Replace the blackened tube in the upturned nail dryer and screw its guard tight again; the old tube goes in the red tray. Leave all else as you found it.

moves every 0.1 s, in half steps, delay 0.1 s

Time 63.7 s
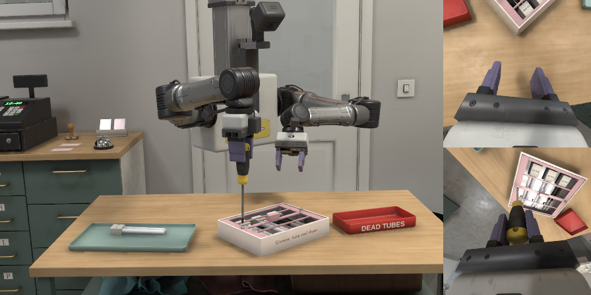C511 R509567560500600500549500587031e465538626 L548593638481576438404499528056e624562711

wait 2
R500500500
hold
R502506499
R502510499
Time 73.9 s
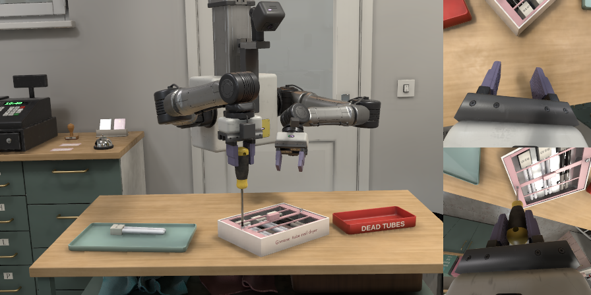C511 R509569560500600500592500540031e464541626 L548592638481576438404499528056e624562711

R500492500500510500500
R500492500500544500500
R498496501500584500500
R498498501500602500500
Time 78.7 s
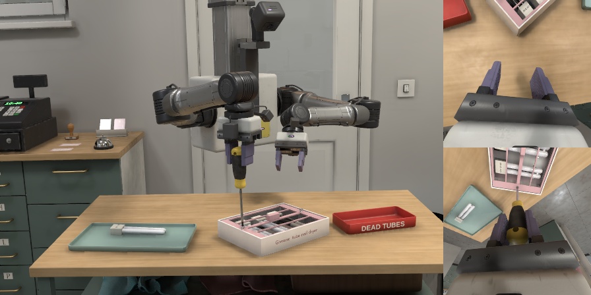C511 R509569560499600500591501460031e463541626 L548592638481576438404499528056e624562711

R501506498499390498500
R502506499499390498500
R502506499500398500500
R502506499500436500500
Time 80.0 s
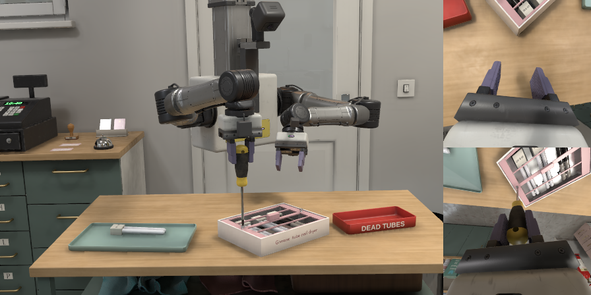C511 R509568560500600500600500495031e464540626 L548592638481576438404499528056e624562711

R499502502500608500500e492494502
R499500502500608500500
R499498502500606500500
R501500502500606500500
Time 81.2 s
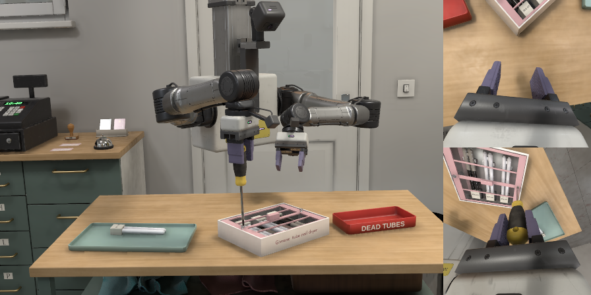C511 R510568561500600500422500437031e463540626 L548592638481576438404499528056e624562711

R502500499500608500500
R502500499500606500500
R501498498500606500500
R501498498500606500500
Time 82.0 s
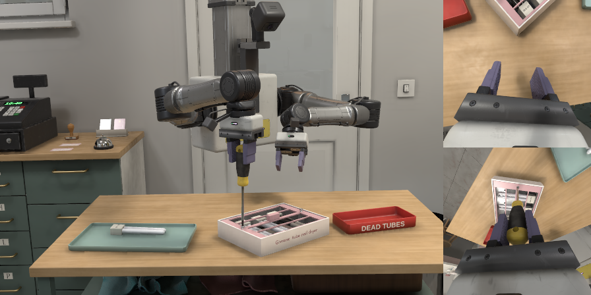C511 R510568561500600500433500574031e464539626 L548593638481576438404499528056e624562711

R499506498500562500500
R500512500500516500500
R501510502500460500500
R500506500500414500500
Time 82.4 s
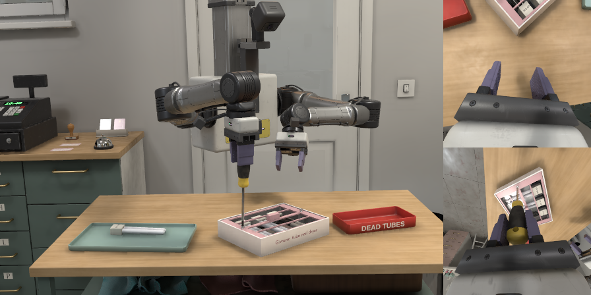C511 R510569560500600500460500592031e464539626 L548592638481576438404499528056e624562711

R500506500500396500500
R501506502500392500500
R499506502498390501500
R499506502499390498500
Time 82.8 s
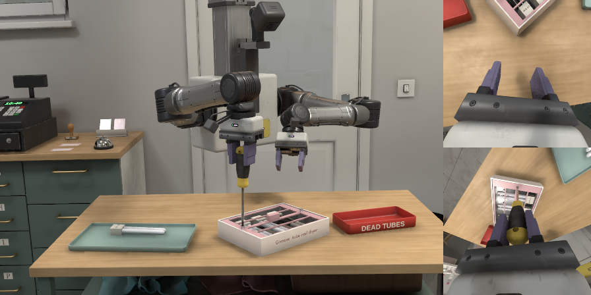C511 R510569561500600501408499539031e464540626 L548592638481576438404499528056e624562711

R498506501499392498500
R498506501500392500500
R498506501498392499500
R498506501498392499500
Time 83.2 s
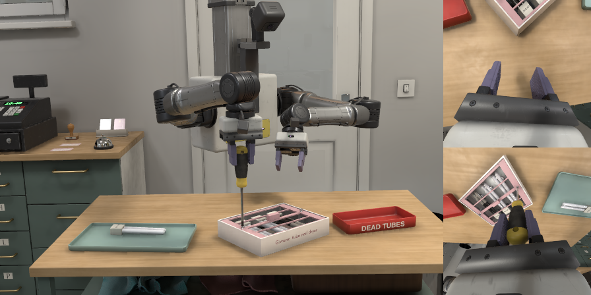C511 R510569561500600501408500460031e463540626 L548592638481576438404499528056e624562711

R498506501499390498500
R498506499500390500500
R499506498499392498500
R499506498499392498500
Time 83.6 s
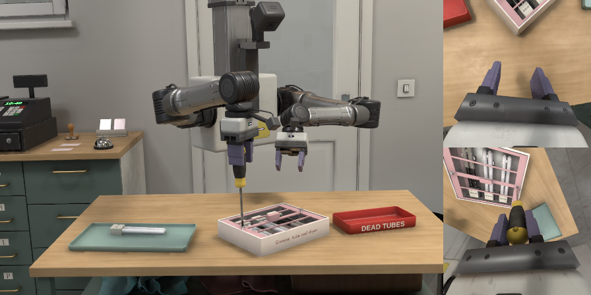C511 R509569561499600500465500406031e463541626 L548592638481576438404499528056e624562711

R499506498499390498500
R499506498499390498500
R499506498499390498500
R499506498499390498500
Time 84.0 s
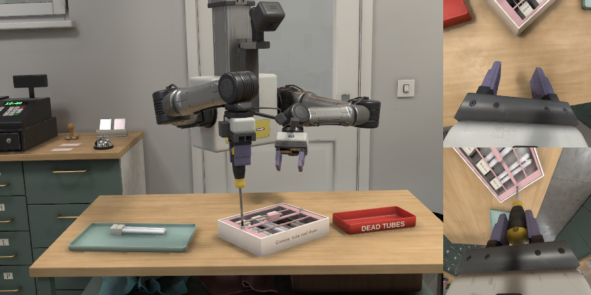C511 R509569561500600500553500415031e463541626 L548592638481576438404499528056e624562711

R501506498499392498500
R502506499500392500500e502498499
R502506499500390500500
R502506499499390498500
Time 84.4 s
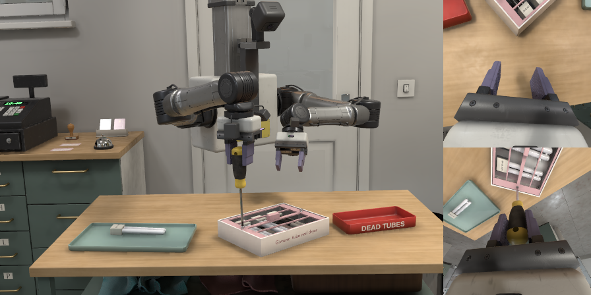C511 R509569560500600500595500469031e463540626 L548592638481576438404499528056e624562711

R502506499500392500500
R502506499500398500500
R502506499500434500500
hold
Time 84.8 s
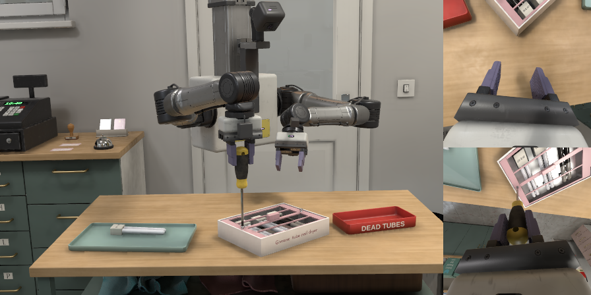C511 R509569560500600500591500542031e464541626 L548592638481576438404499528056e624562711

hold
hold
R500498500
R500492500500506500500
R498490501500544500500
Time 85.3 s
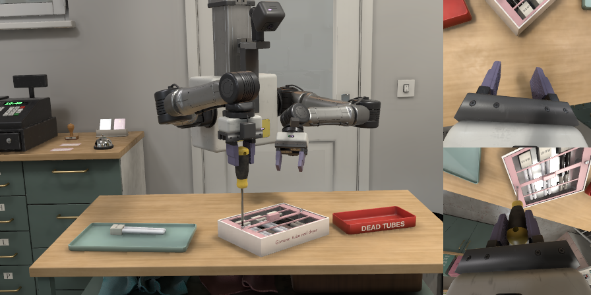C511 R509569560500600500590500544031e464540626 L548593638481576438404499528056e624562711

R498494501500584500500
R498500501500602500500
R499500502500606500500
R499500502500606500500
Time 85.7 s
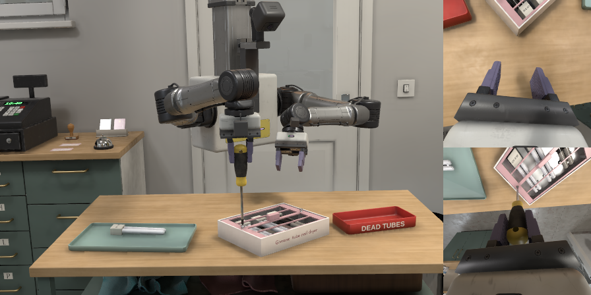C511 R509568560500600500599500485031e464540626 L548592638481576438404499528056e624562711

R500500500500606500500
R500500500500606500500
R501500502500606500500e493492504
R501500502500608500500
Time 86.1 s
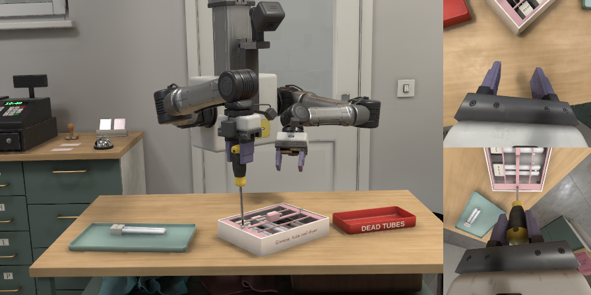C511 R509568561500600500558500418031e463540626 L548592638481576438404499528056e624562711

R501498502500608500500
R501498502500608500500
R501500502500606500500
R502500501500606500500
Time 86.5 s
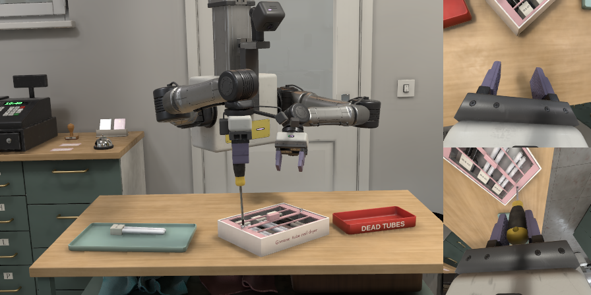C511 R509568561500600500481500402031e463539626 L548592638481576438404499528056e624562711

R502500501500608500500
R502498499500608500500
R502500499500606500500
R502500499500606500500
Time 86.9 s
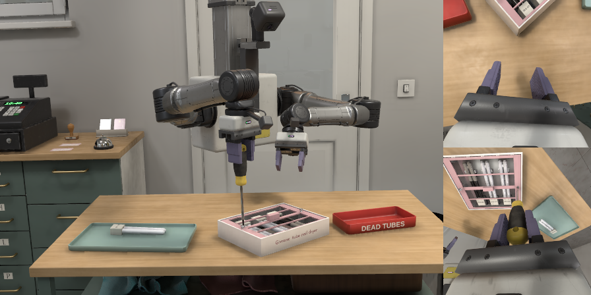C511 R509568561500600500416500446031e463539626 L548592638481576438404499528056e624562711

R502500499501608502500
R501498498501608502500
R501498498500606500500
R501500498500606500500
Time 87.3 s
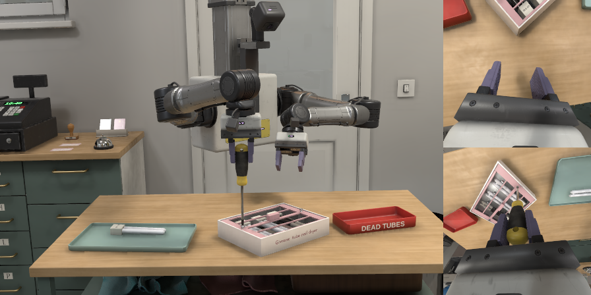C511 R510568561500600500405500533031e464539626 L548592638482576438404499528056e624562711

R499500498500606500500
R499500498500608500500
R499500498500600500500
R502506499500562500500
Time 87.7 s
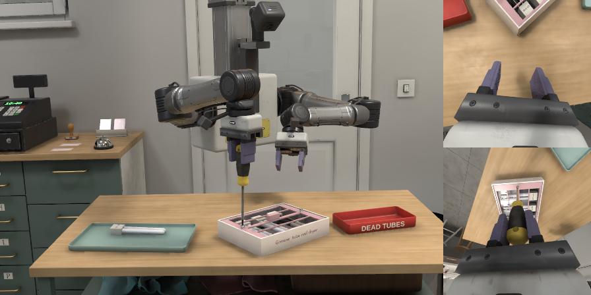C511 R510568560500600500456500590031e464539626 L548592638481576438404499528056e624562711

R502512499500514500500
R500510500500460500500
R501508502500416500500
R501506502500396500500
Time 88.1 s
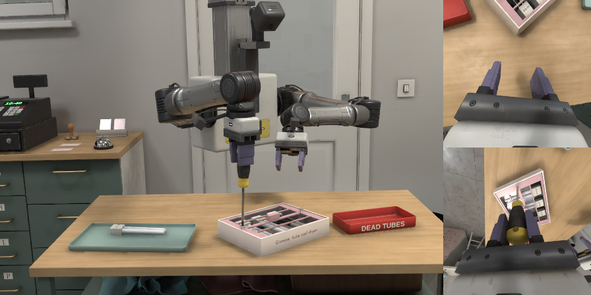C511 R510569560500600501446499584031e464540626 L548592638481576438404499528056e624562711

R499506502499392498500
R499506502499390498500
R499506502498390499500e491496498
R499506502498392501500
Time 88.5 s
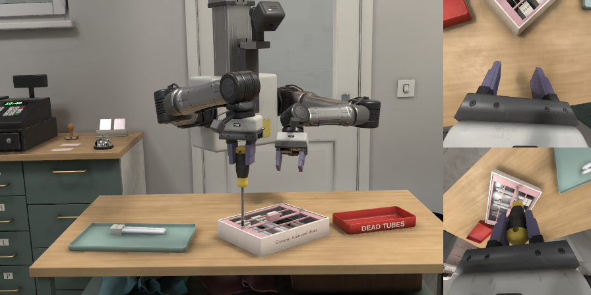C511 R510569561500600501402500519031e463540626 L548593638481576438404499528056e624562711

R498506501500392500500
R498506501500390500500
R498506501499390498500
R498506501499392498500
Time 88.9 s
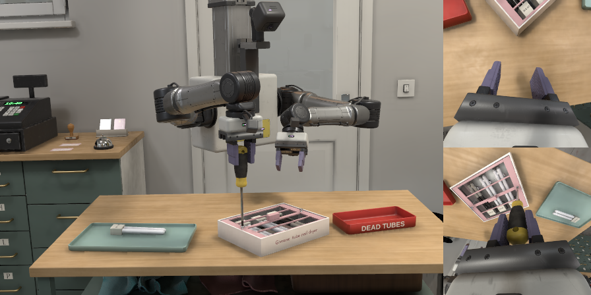C511 R510569561499600500418500442031e463540626 L548592638481576438404499528056e624562711

R498506499499392498500
R498506499499390498500
R499506498499390498500
R499506498499392498500
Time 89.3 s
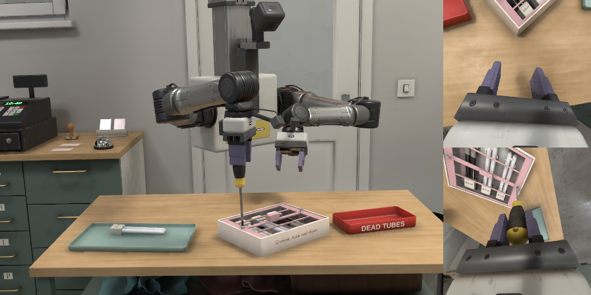C511 R509569561500600500495500400031e463540626 L548592638481576438404499528056e624562711

R499506498499392498500
R499506498499390498500
R501506498499390498500
R501506498500390500500
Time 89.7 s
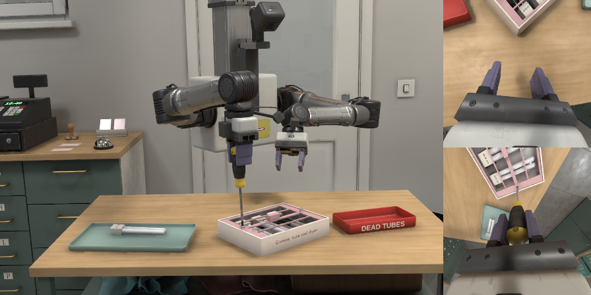C511 R509569560500600500568500427031e463541626 L548592638481576438404499528056e624562711

R502506499500390500500
R502506499499392498500
R502506499499392498500
R502506499500392500500
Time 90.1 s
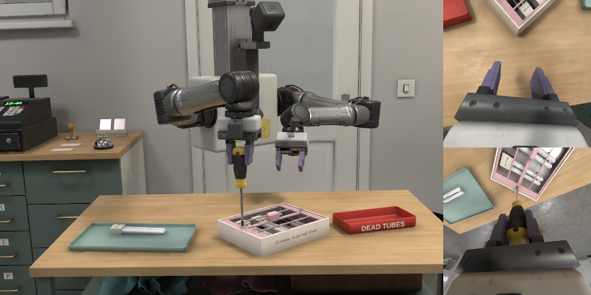C511 R509569560500600500599500489031e463541626 L548592638481576438404499528056e624562711

R502506499500398500500
R502506499500436500500
R500506500500476500500
hold
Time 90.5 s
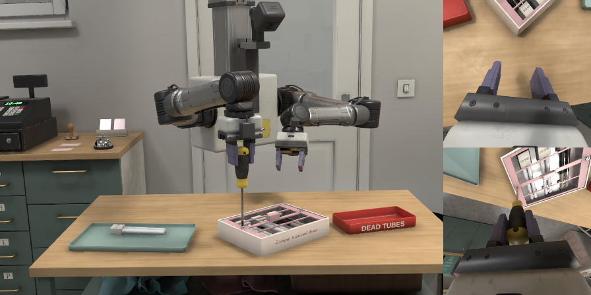C511 R509569560500600500589500545031e464541626 L548592638481576438404499528056e624562711

hold
R500498500
R500492500500506500500
R500490500500544500500
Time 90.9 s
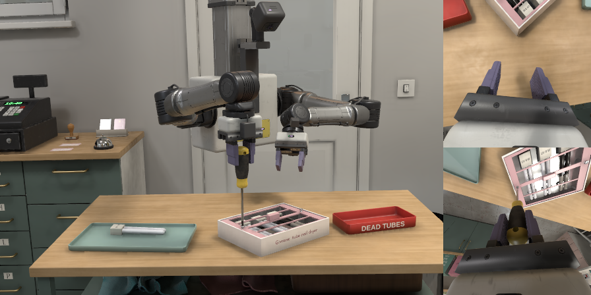C511 R509568560500600500592500540031e464541626 L548593638481576438404499528056e624562711

R498494501500584500500
R498498501500602500500
R499500502500606500500e494494502
R499502502500606500500
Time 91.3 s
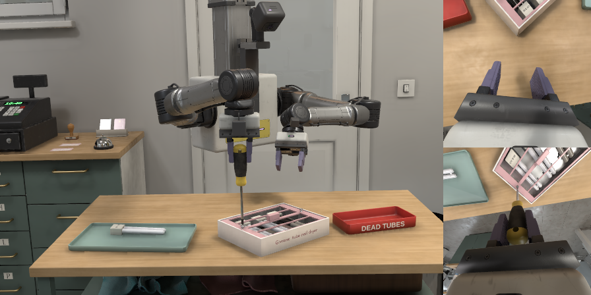C511 R509568560500600500597500475031e464540626 L548592638481576438404499528056e624562711

R498500501499608498500
R501500502499608498500
R501498502500606500500
R501500502500606500500
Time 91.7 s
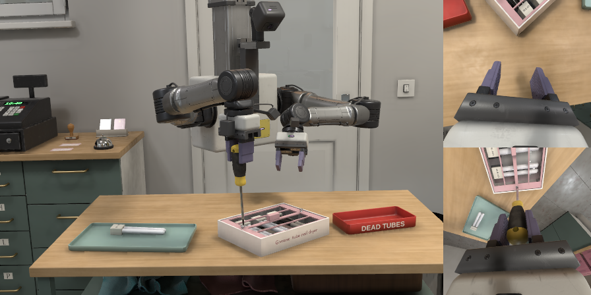C511 R509568561500600500549500413031e463540626 L548592638481576438404499528056e624562711

R501500502500606500500
R501500502500606500500
R501500502500608500500
R502500501500608500500
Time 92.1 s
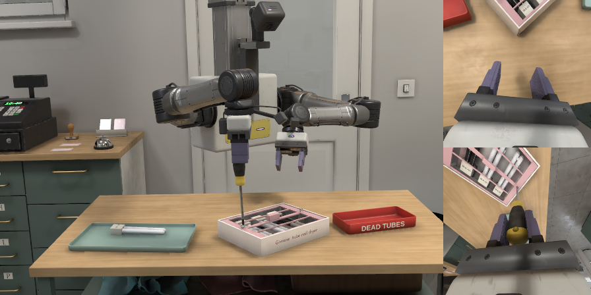C511 R509568561500600500471500404031e462540626 L548592638481576438404499528056e624562711

R502500499500606500500
R502498499500606500500
R502498499500608500500e502492501
R502500499500608500500
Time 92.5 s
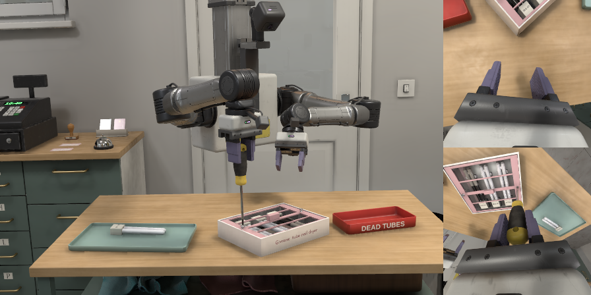C511 R510568561500600500407500464031e463539626 L548592638481576438404499528056e624562711

R502500499500606500500
R502500499500606500500
R501498498500606500500
R501498498500608500500
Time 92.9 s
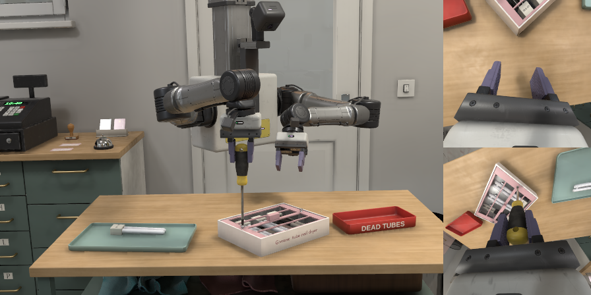C511 R510568561500600500405500533031e464539626 L548593638481576438404499528056e624562711

R501500498500606500500
R499500498500606500500
R499500498500600500500
R499506498500562500500
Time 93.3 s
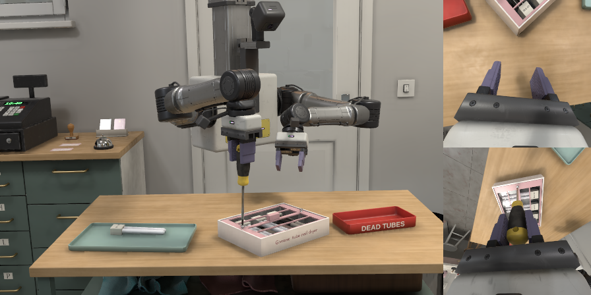C511 R510568560500600500456500590031e464539626 L548593638481576438404499528056e624562711

R500512500500514500500
R501510502500460500500
R501506502500416500500
R501506502500396500500
